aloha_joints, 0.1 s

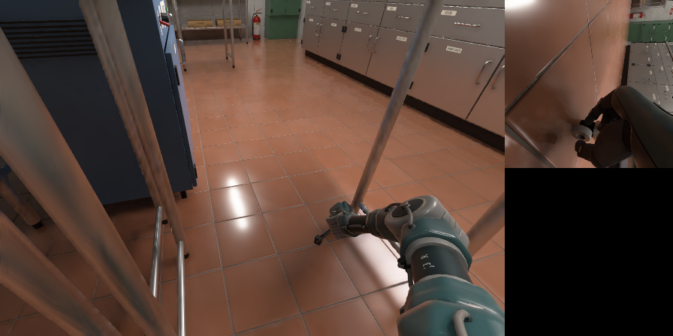R joints 61 56 -118 52 11 -37 73, 513 -647 27, -14 -72 -68, 98 -20 1, 14, tips 15 27 124, 16 67 125, 6 44 74, -10 40 66, -22 39 60. Torso joints 24. Base. Head -26 37. Camera 130 -41 759, 72 -34 -61, -43 -90 0
[1.059, 0.975, -2.067, 0.903, 0.196, -0.646, 1.281, 0.14, 0.015, 0.027, 0.124, 0.016, 0.067, 0.125, 0.006, 0.044, 0.074, -0.010, 0.040, 0.066, -0.022, 0.039, 0.060, 0.024, 0.000, 0.000, 0.000, -0.450, 0.649]

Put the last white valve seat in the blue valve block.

[1.045, 0.965, -2.064, 0.874, 0.193, -0.629, 1.289, 0.14, 0.015, 0.026, 0.124, 0.015, 0.067, 0.125, 0.006, 0.044, 0.074, -0.010, 0.040, 0.065, -0.021, 0.039, 0.059, 0.024, 0.000, 0.000, 0.000, -0.447, 0.650]
